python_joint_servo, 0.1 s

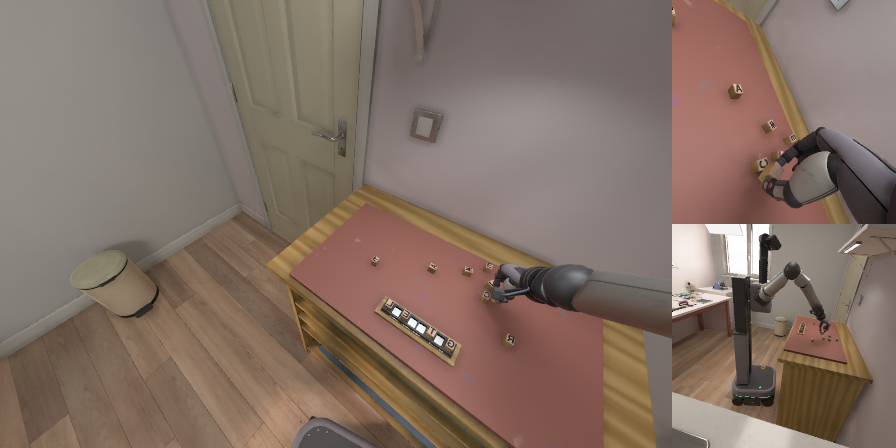R joints 145 28 6 111 -92 -12 59, 525 -206 938, -3 -4 -100, 99 16 -4, 9, tips 13 23 104, 13 53 105, 6 37 57, -8 35 51. Torso joints 762. Base. Head 23 45. Camera 126 31 1438, 65 28 -71, 39 -92 0
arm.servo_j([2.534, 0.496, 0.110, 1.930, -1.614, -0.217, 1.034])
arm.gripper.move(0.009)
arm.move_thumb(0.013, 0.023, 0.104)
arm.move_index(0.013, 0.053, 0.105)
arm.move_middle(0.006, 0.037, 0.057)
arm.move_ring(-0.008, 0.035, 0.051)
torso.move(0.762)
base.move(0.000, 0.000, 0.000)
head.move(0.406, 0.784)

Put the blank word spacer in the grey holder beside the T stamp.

arm.servo_j([2.594, 0.387, 0.232, 2.115, -1.785, -0.452, 1.498])
arm.gripper.move(0.000)
arm.move_thumb(0.014, 0.030, 0.103)
arm.move_index(0.014, 0.047, 0.104)
arm.move_middle(0.006, 0.037, 0.056)
arm.move_ring(-0.008, 0.034, 0.051)
torso.move(0.761)
